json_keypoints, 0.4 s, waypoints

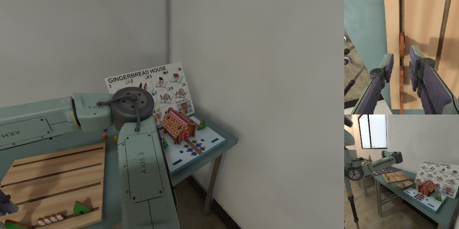R 508 355 106, 0 0 -100, 100 6 0, 25. Base. Camera 241 -20 540, 80 -19 -57, -23 -97 0
{"arm": {"points": [508.4, 354.4, 226.0, 485.9, 353.3, 106.0, 530.8, 356.1, 106.0]}, "base": [0.0, 0.0, 0.000]}

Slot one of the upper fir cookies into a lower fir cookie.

{"arm": {"points": [509.3, 354.6, 202.3, 486.3, 353.6, 82.4, 531.2, 356.3, 82.2]}, "base": [0.0, -0.1, 0.000]}
